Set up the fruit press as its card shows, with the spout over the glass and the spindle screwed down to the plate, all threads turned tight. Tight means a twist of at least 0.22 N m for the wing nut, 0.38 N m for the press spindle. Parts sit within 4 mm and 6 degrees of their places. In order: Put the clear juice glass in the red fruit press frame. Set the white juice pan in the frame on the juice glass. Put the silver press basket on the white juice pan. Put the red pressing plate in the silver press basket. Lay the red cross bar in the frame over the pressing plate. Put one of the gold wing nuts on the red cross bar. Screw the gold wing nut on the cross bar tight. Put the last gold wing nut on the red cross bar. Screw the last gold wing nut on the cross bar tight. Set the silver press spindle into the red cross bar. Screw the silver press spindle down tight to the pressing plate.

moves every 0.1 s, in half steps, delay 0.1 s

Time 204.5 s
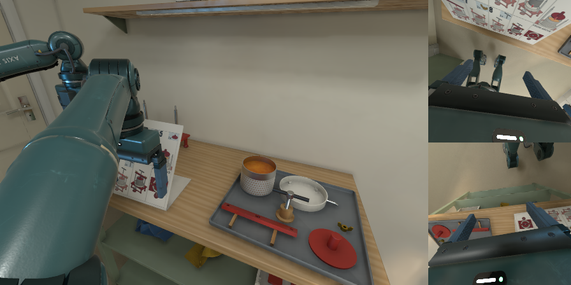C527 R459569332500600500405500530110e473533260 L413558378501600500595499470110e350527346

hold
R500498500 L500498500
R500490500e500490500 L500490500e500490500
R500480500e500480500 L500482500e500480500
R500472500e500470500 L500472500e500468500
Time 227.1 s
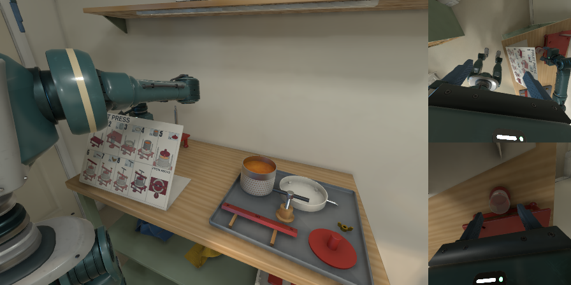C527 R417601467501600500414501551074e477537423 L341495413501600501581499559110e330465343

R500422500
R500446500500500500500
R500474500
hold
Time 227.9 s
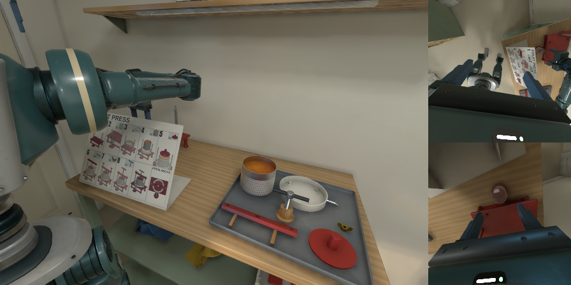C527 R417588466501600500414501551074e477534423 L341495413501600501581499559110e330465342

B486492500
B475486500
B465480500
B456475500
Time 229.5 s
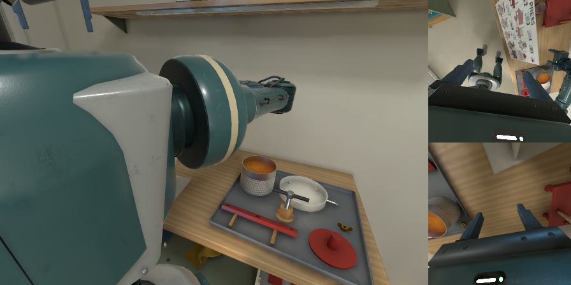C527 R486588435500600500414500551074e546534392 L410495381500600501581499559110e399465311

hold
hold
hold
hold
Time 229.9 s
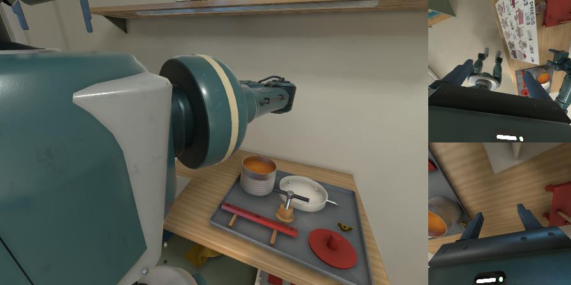C527 R486588435501600500414501551074e546534392 L409495381501600501581499559110e398465311

hold
hold
R522500493500514500497
R549500483500530500500
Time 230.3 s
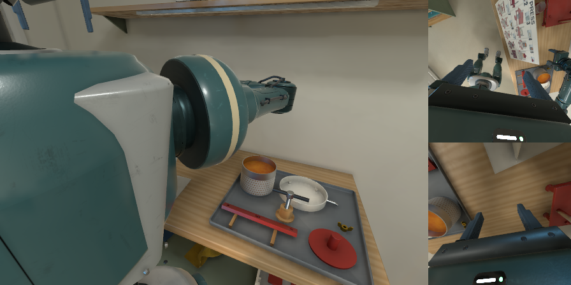C527 R487588435501600500416501554072e547534391 L409495381501600501581499559110e399465311

R577500474500548500497
R593504470500560500500
R603508466500566500497
R606510464500568500500
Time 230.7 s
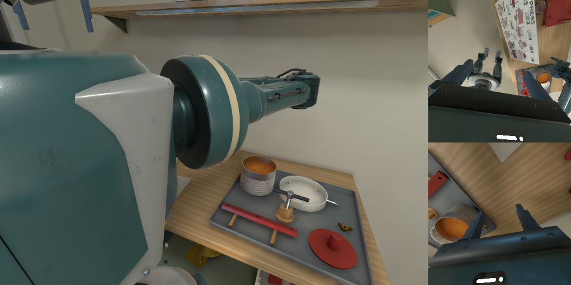C527 R506589428501600500444501583066e559525378 L410495381501600501581499559110e399465311

R607512465500570500497
R607512465500568500500e535452423
R607510465500568500497e527456426
R606510464500568500500e520462430
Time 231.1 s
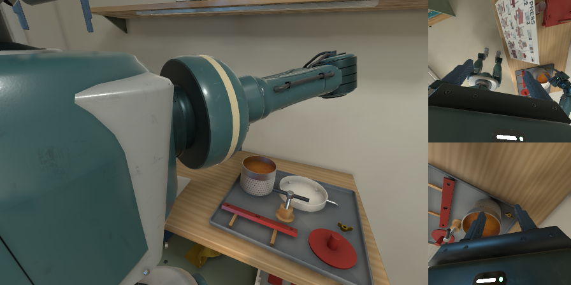C527 R528591421501600500492500600060e567514361 L410495381501600501581499559110e399465311

R607512465500568500497e515466434
R606512467500568500500e511472439
R606510467500568500497e507476447
R604512465500568500500e504482453
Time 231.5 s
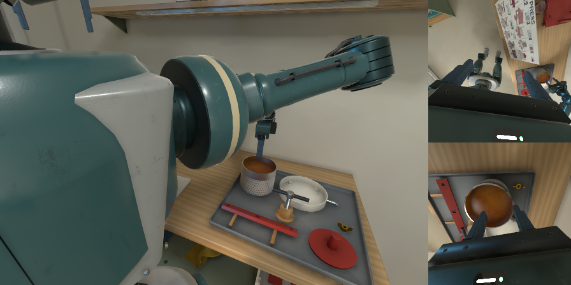C527 R551593413500600500541500591054e569507348 L410495381501600501581499559110e399465311

R606514464500568500497e503486459
R606518467500568500500e503492469
R606526467500568500497e503500479
R606536467499566498500e504510488
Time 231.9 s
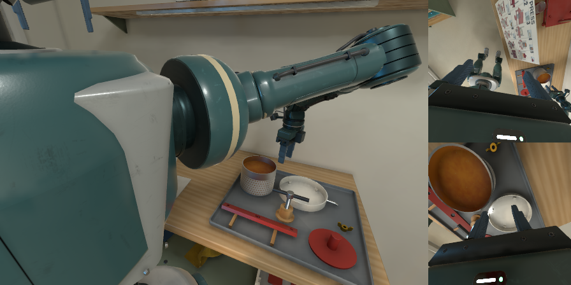C527 R574597406499600501580500559048e570506341 L410495381501600501581499559110e399465311

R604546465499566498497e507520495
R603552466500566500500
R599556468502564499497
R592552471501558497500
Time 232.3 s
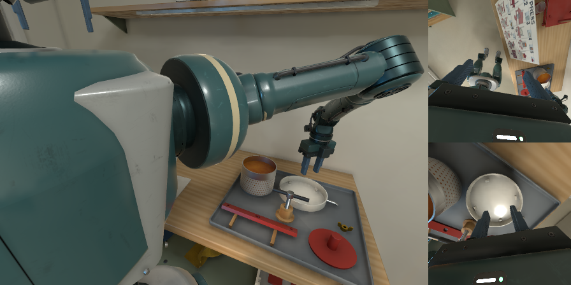C527 R596608398499600501599500514042e571511342 L410495381501600501581499559110e398465311

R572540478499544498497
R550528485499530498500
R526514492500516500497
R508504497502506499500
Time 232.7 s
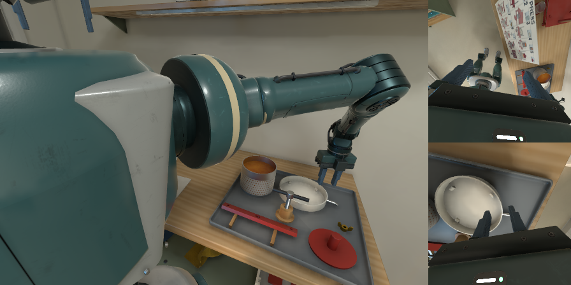C527 R607615395500600501599500490036e572517344 L410495381501600501581499559110e398465311

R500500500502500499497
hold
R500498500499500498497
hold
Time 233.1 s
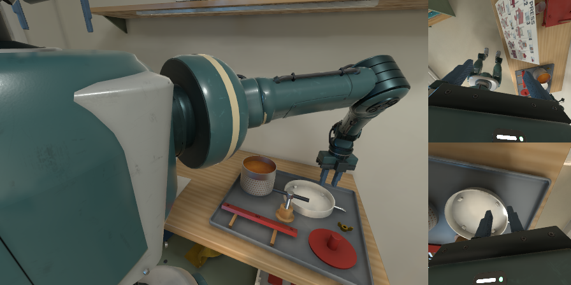C527 R607615395500600501599500489030e572517344 L410495381501600501581499559110e398465311

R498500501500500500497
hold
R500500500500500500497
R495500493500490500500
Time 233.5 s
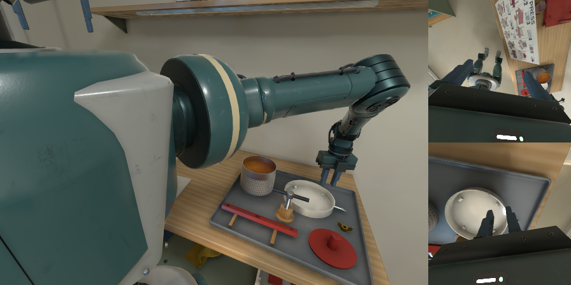C527 R607615395501600501599500489024e572517344 L410495381501600501581499559110e398465311

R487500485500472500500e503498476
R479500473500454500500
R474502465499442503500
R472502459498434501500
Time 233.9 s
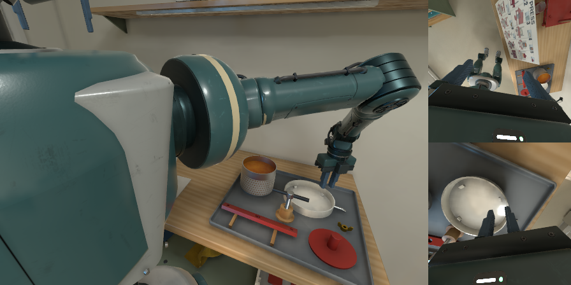C527 R603615390500600501598500519024e572515338 L410495381501600501581499559110e399465311

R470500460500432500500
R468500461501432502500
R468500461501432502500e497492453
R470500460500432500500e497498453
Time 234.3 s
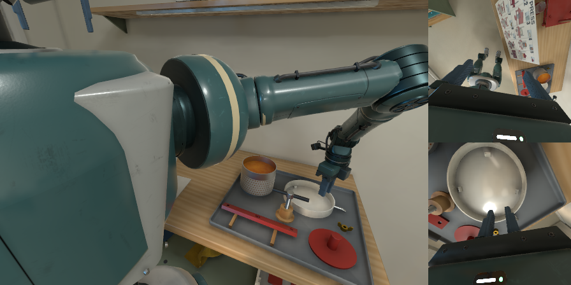C527 R597615381500600501577499564024e572513329 L410495381501600501581499559110e399465311

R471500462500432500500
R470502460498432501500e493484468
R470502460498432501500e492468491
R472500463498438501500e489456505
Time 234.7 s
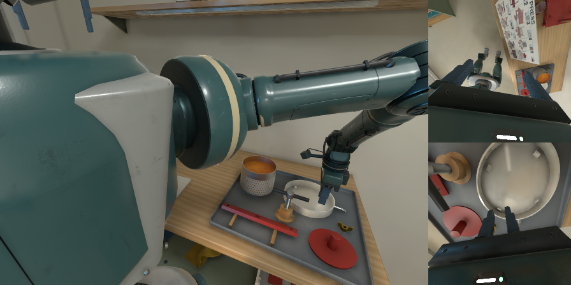C527 R591615373500600501536499593024e571509323 L410495381501600501581499559110e399465311

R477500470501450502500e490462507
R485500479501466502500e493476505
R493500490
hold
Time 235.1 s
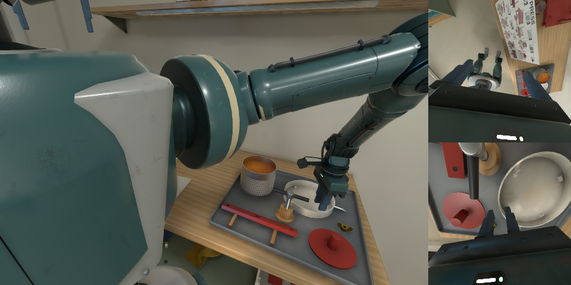C527 R587615368500600501511499599024e569503324 L410495381501600501581499559110e399465311

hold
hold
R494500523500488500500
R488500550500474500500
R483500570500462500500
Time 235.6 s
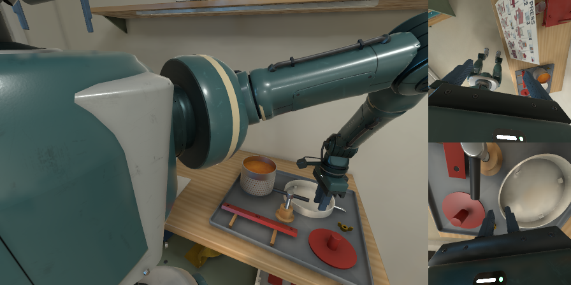C527 R586615372500600501505499600024e570504327 L410495381501600501581499559110e399465311

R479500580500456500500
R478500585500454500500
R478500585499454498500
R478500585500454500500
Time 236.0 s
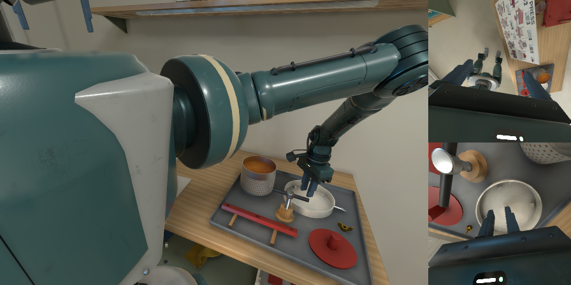C527 R582615388500600500473500596024e571508338 L410495381501600501581499559110e399465311

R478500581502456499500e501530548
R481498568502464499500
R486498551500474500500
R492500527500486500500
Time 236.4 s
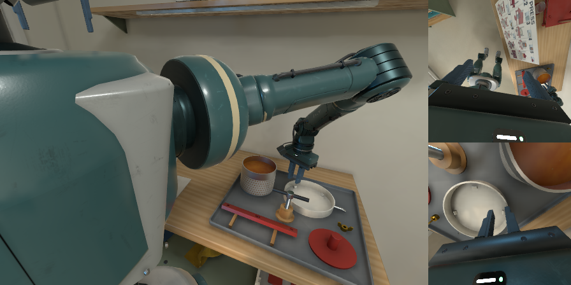C527 R578615404500600500447500585024e571514347 L410495381501600501581499559110e399465311

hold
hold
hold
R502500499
